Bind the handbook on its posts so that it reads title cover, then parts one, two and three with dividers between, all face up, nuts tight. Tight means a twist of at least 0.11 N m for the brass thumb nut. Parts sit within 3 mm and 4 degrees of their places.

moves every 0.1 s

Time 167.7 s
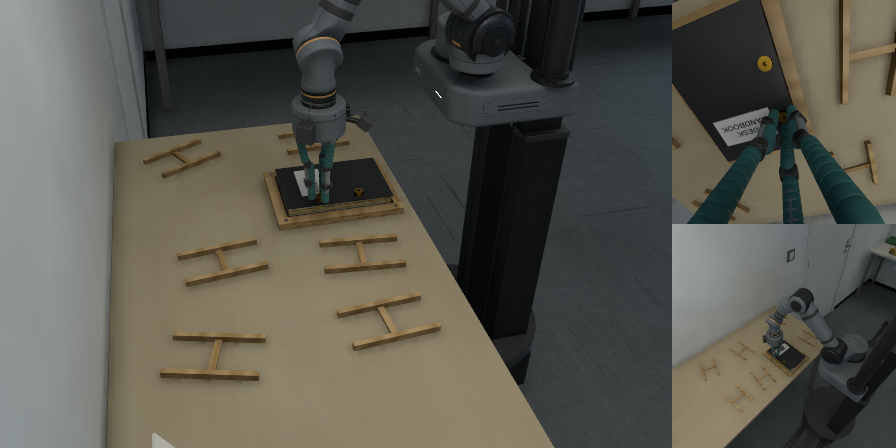C535 R489692546499600500555501417016e521571561

R500500500500537500500
R500500500500488500500
hold
hold
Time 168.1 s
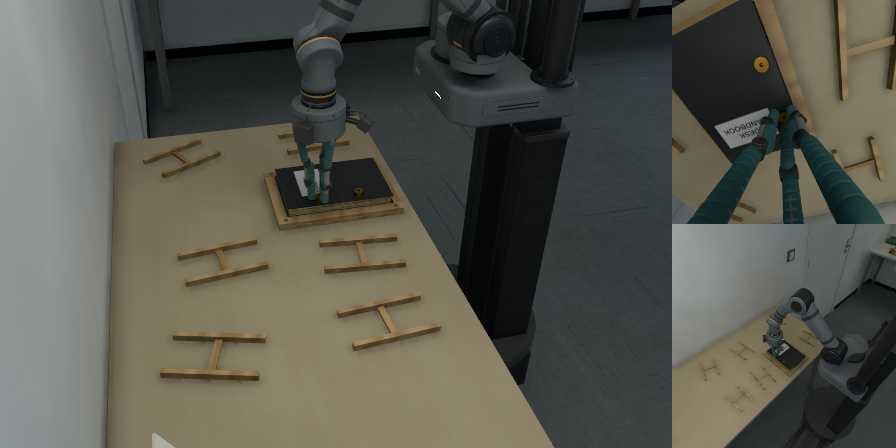C535 R489692546499600500558500418016e521571561

hold
hold
R500500500500511500500
R500500500500521500500
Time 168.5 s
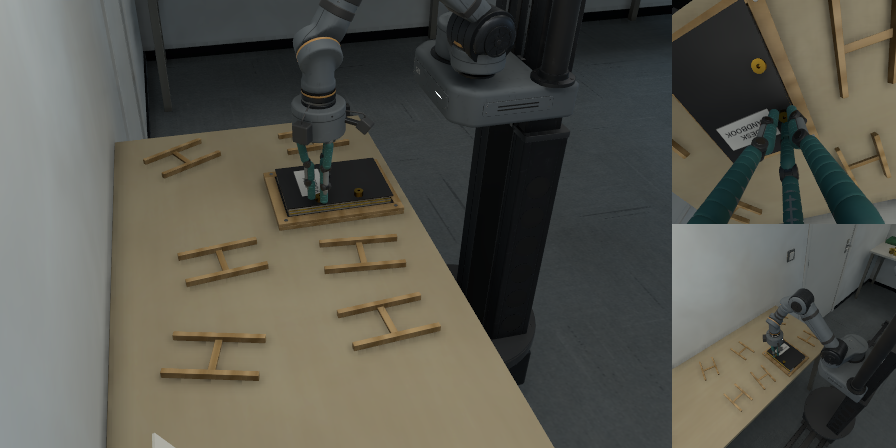C535 R489692546500600500549501413016e521571561

R500500500500516500500
hold
R500500500
hold
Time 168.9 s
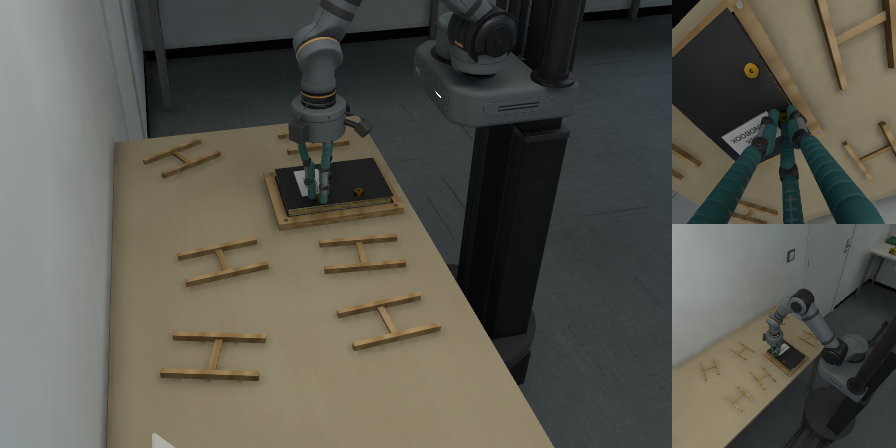C535 R489692546500600500541500409016e521571561

R500500500500501500510
R500500500500501500509
hold
hold
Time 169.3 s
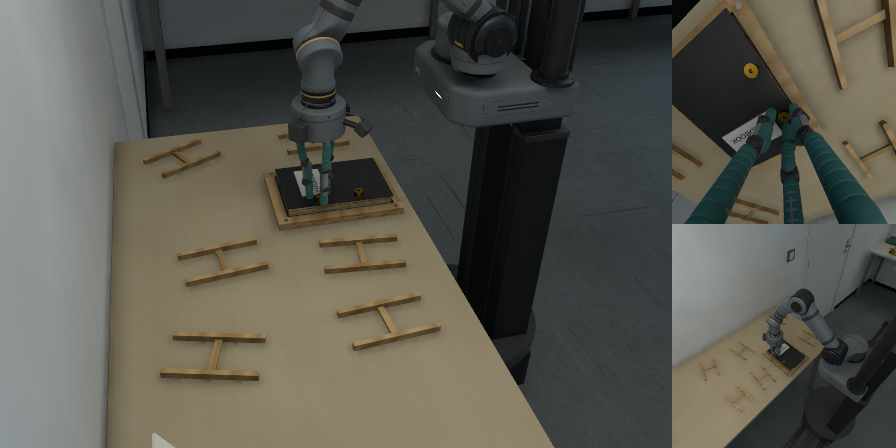C535 R489692546500600500540500408025e521571561

R500499500500499500509
R500495500
R501491500500500500500
R506489502
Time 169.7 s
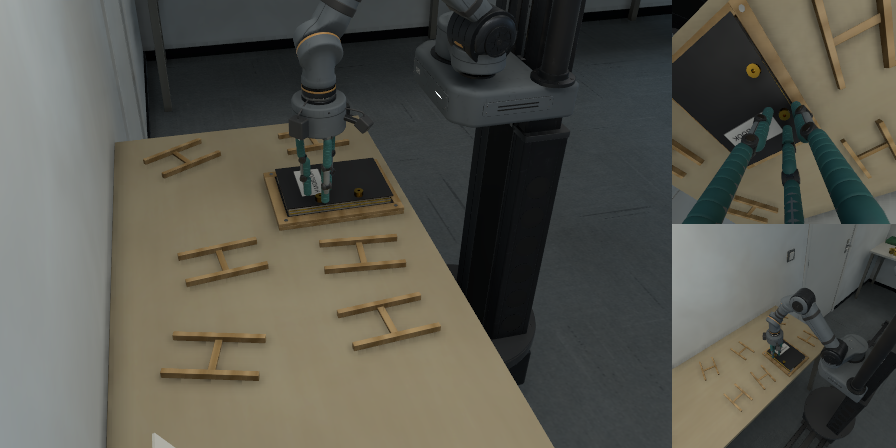C535 R489690546500600500541500409034e523570562

R511488503
R520491505
R529495507
R532499508
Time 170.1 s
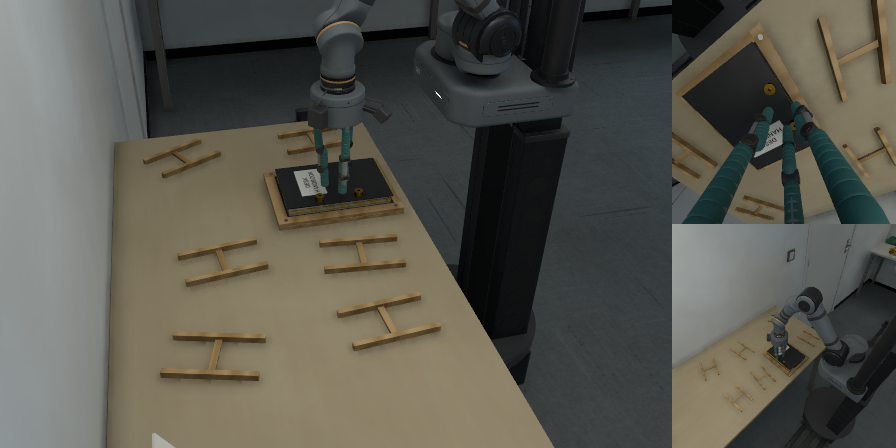C535 R499686549499600500541500409034e530565564

R532503507
R523508506
R514510504
R506511501
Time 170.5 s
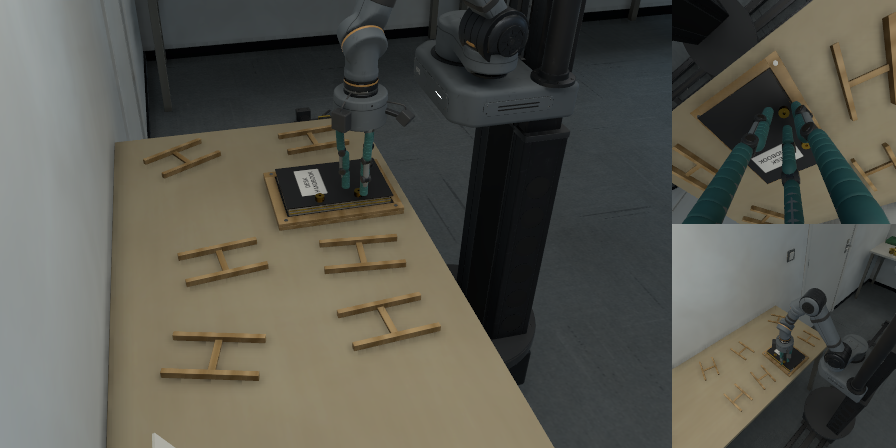C535 R508690551499600500541500409034e535564564

R502510500500500500491
R500507500
R500503500500500500479
R499501500
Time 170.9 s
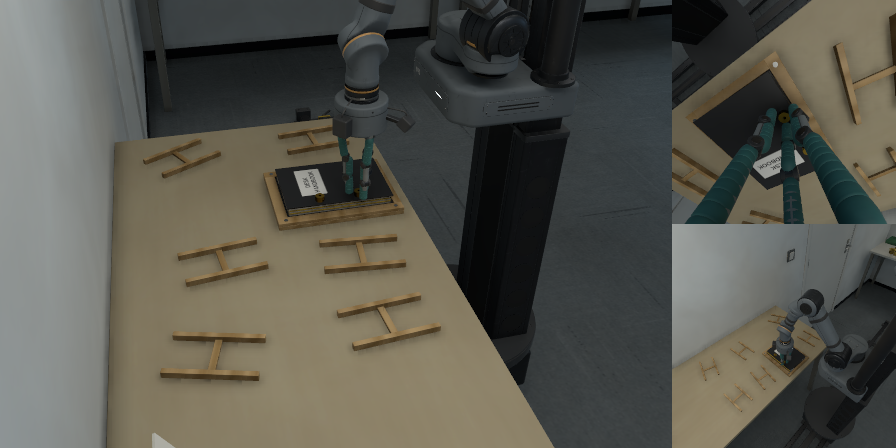C535 R508692551499600500541500409019e533566563

hold
hold
hold
R500500500500500500495
hold
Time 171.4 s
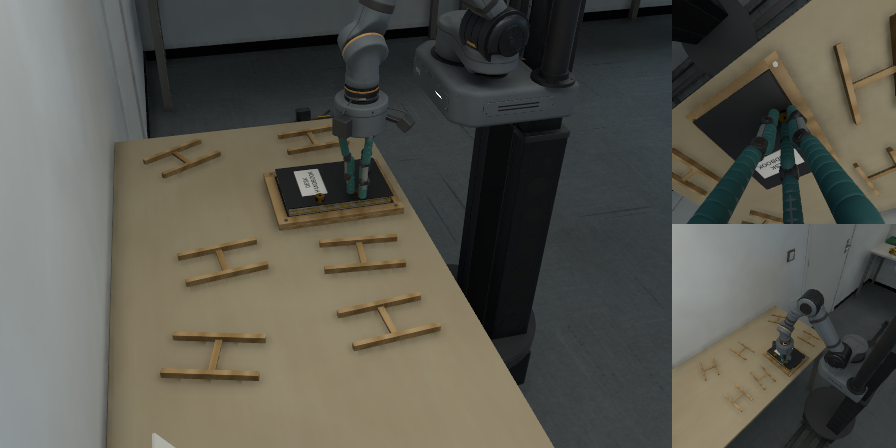C535 R508692551499600500541500409016e533566563

hold
R500500500500511500490
R500500500500521500500
R500500500500525500500
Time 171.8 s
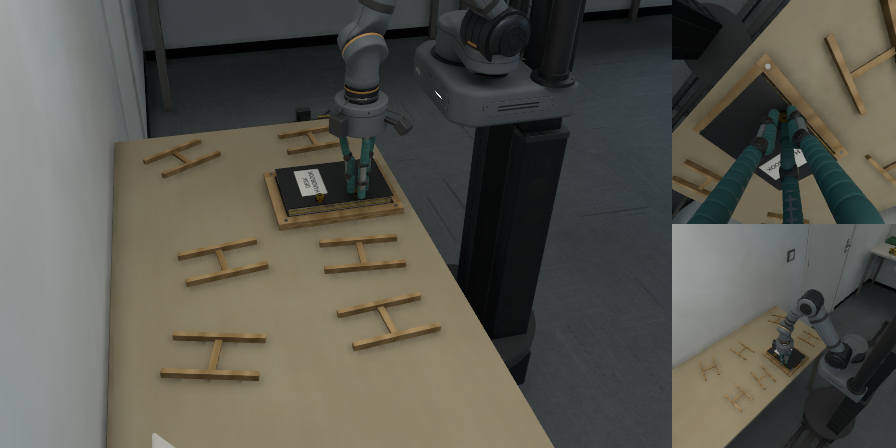C535 R508692551499600500522500402016e534566563

R500500500500496500500
hold
hold
hold
hold
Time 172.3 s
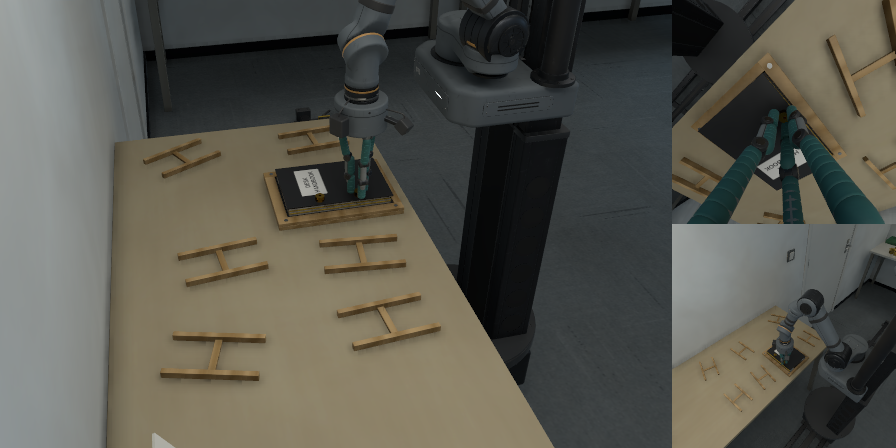C535 R508692551499600500530500405016e533566563

R500500500500506500500
R500500500500512500500
R500500500500510500500
hold
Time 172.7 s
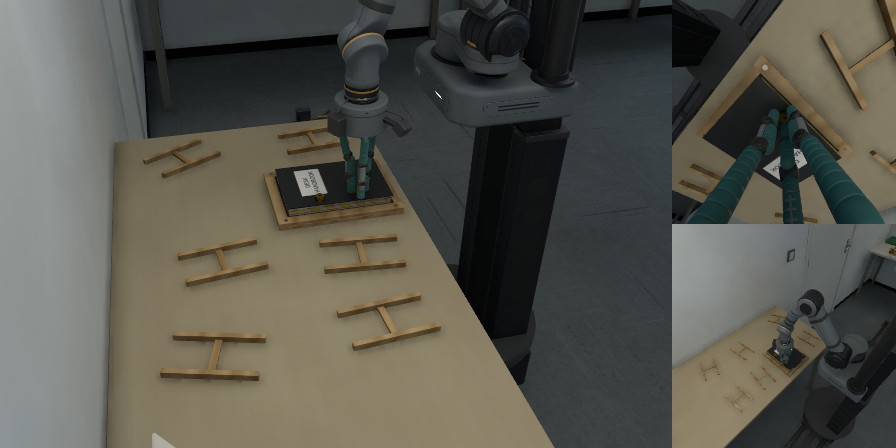C535 R508692551499600500520500402016e533566563

hold
R500500500500501500510
R500500500500501500509
hold
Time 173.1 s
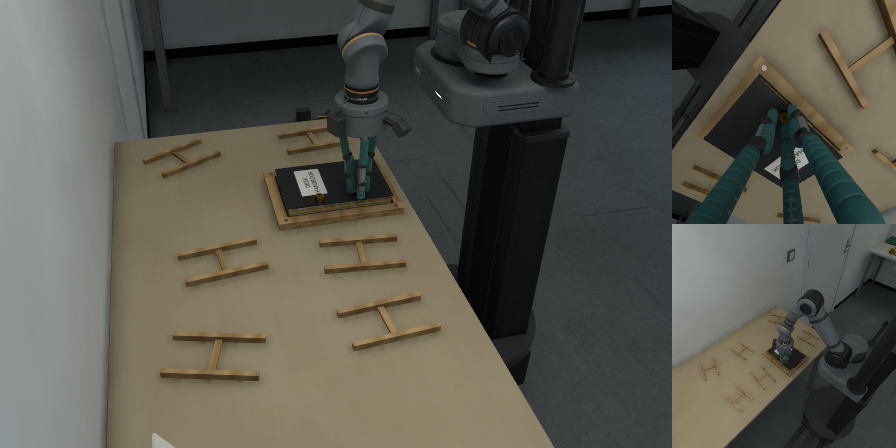C535 R508692551499600500518500402023e533566563

hold
R500499500500500500509
R500497500
R500493500500500500514
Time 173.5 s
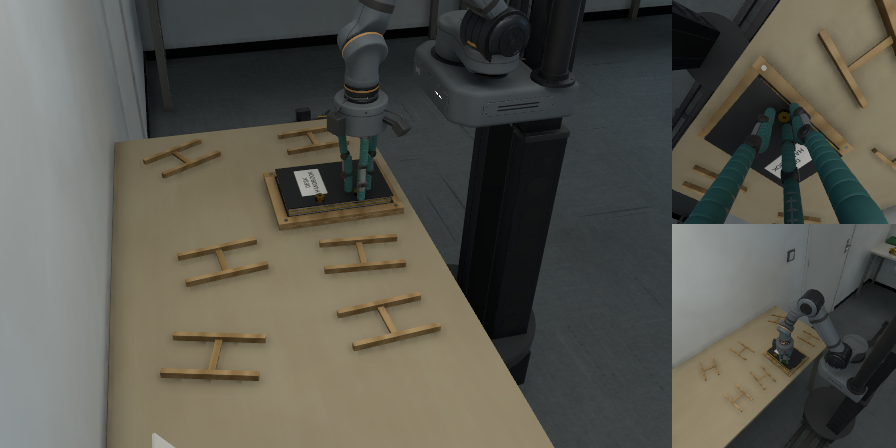C535 R508692551499600500518500402031e534566564

R500485500
R500479500500500501509
R499476499497500503500
R498474498494500505512
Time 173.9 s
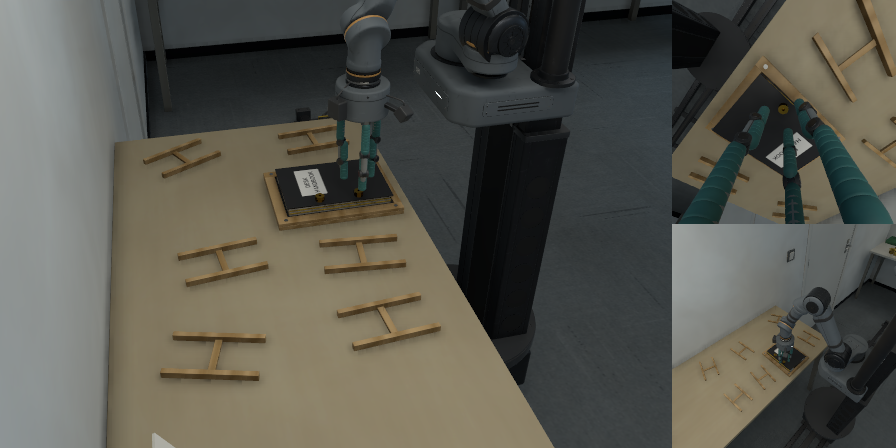C535 R508683550497600498518499402048e540561567

R495473496491500508500
R494473493490500510512
R493474491489500511500
R491475490488500511511e532495515
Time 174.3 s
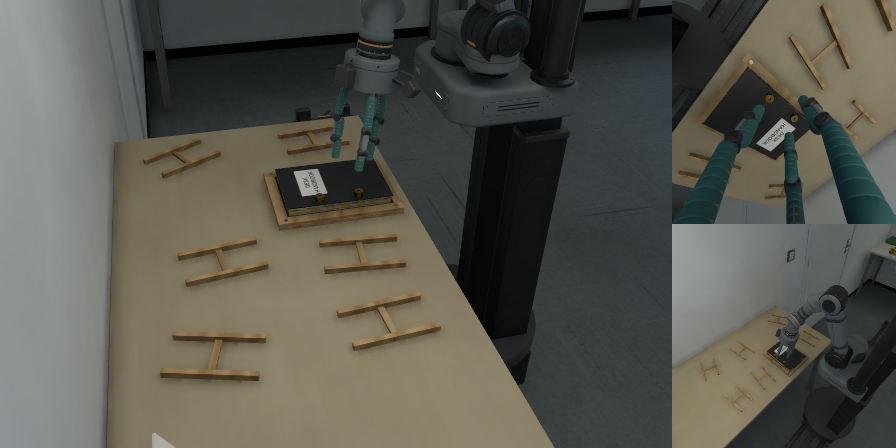C535 R505671547482597483519487403063e554554575

R490477491489500511500
R492479492491500510500
R494487495495500506500
hold
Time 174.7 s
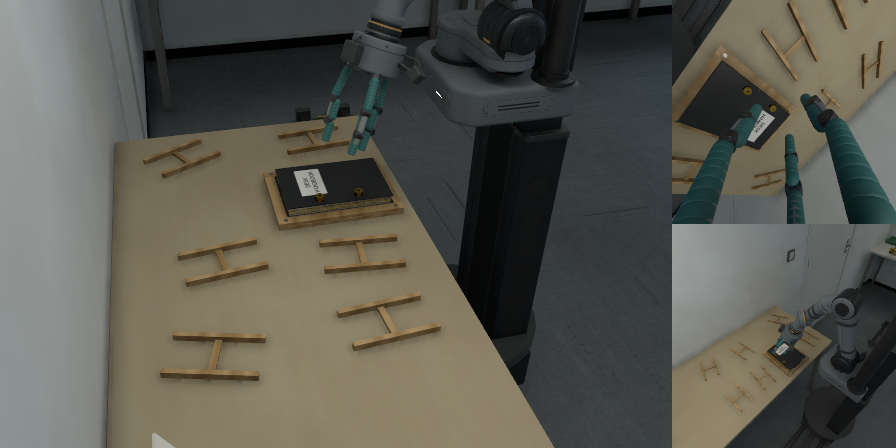C535 R502662544470591471522477405069e564553579

R499500499
hold
hold
hold
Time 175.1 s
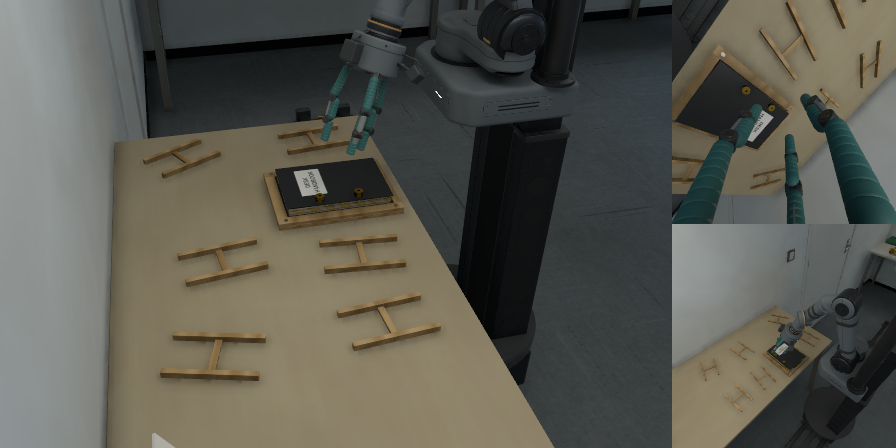C535 R502662544470591471522477405069e564553579

hold
hold
hold
hold
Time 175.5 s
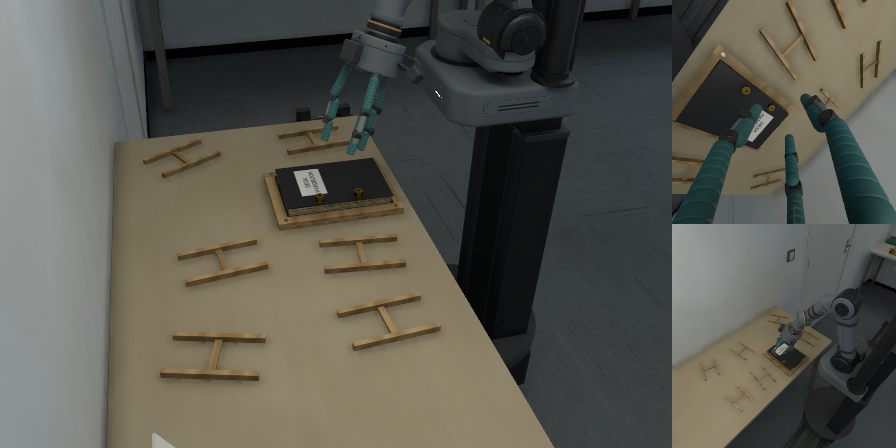C535 R502662544470591471522477405069e564553579

hold
hold
hold
hold
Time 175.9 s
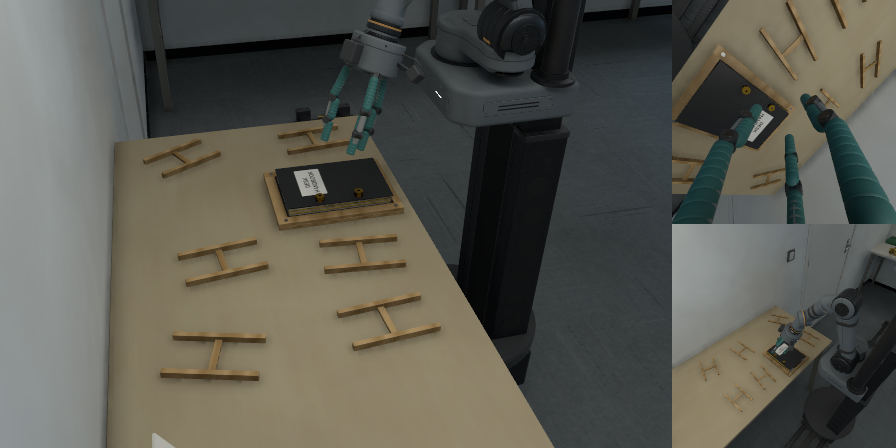C535 R502662544470591471522477405069e564553579

done
